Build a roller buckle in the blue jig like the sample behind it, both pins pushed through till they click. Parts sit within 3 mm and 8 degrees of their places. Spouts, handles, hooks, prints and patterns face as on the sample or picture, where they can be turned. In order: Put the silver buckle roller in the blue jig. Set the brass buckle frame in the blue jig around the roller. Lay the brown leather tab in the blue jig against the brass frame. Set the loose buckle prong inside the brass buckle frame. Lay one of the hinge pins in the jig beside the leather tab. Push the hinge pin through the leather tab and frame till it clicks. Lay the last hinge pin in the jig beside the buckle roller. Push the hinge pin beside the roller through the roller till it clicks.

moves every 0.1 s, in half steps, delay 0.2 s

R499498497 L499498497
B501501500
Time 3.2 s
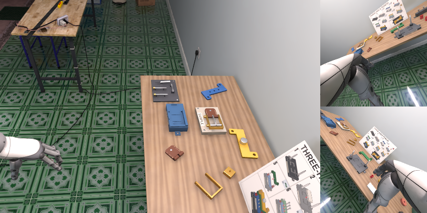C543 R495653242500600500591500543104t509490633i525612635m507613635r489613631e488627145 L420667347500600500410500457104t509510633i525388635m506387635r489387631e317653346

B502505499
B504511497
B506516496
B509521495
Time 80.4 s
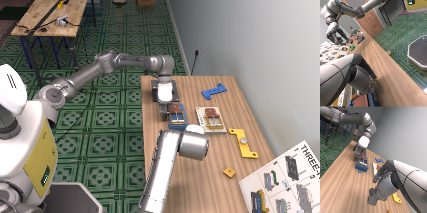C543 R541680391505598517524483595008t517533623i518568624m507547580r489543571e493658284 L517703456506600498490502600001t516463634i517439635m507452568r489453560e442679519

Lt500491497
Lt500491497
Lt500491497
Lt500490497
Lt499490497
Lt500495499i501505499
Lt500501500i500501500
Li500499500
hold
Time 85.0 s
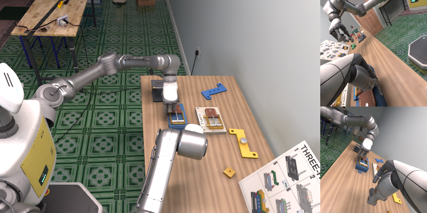C543 R540680391505598517524483595008t517533623i518568624m507547580r489543571e493658284 L523702457504600499490502600000t518456634i519446635m507451568r489453560e447680516

L485488495t504467483
L483472494t504467483
L485464495t504467483
L488470497t504467483
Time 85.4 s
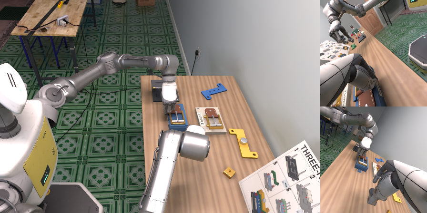C543 R542681391504599517525483595008t517533623i518568624m507547580r489543571e493658283 L522702457506600498490502599000t518456634i518447635m507451568r489453560e445679517

L494484499t504467483
L498494499t504467483
Lt504467483
Lt504467483
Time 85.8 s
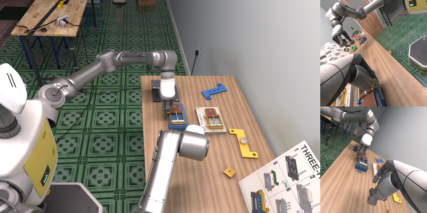C543 R541680391505598517524483595008t517533623i518568624m507547580r489543571e493658283 L520697456506600498490502599000t518456634i518446635m507451568r489453560e444677518

Lt506471485i506530483m500500499r500499499
Lt504479490i504521489m500499497r500499498
Lt503488495i503513495
L498492499t502491496i502509496m500500499
L497480501t500501498i499499499m500501505r500502504
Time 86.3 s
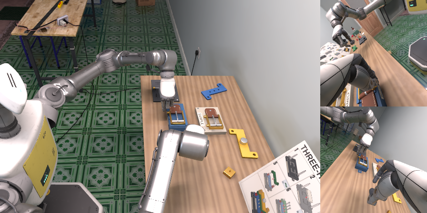C543 R541680391504598517524483595008t517533623i518568624m507547580r489543571e493658283 L520697457506600498490502599000t518456633i519446635m507450566r489452559e444677518

L494472517t498512500i496486501m500502508r500503509
L490472544499500502500t497516500i497481501m500501509r500505509
L486480575t498513501i498485501m500501506r500502508
L481490600498500504500t499505501m500500503
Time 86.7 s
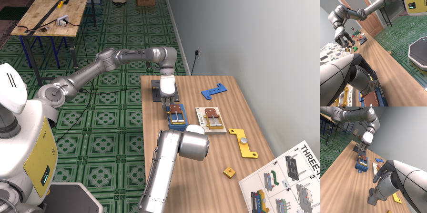C543 R541680391504598517524483595008t517533623i518568624m507547580r489543571e493658283 L519693459506600498490502600001t517462633i518438636m507452571r489455565e444675518

L480496612500500504500i499498500m500500502
L479498614500500504500m500500502e469482514
L479498614500502504500t500499500m500500502
L479498614t500499500m500500502
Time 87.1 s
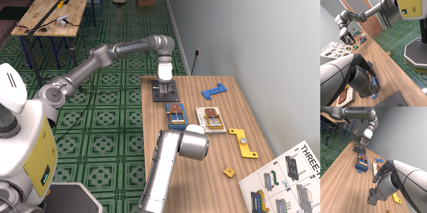C543 R541680391504598517524483595008t517533623i518568624m507547580r489543571e493658283 L515691481503600497490504599015t515471634i517427636m507452576r489457571e436672522

L481512600503500504500t500499500m500500502
L484532575503500504500t500499500m500500502
L490540544
L495536520
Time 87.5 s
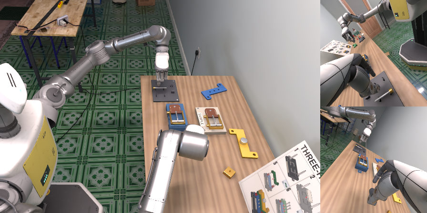C543 R541680391505598517524483595008t517533623i518568624m507547580r489543571e493658283 L511693504501600496490504599014t515470634i516426636m507453579r489457571e431670524

L498522504502500501500m500500501
hold
L497500496
Lt500499500
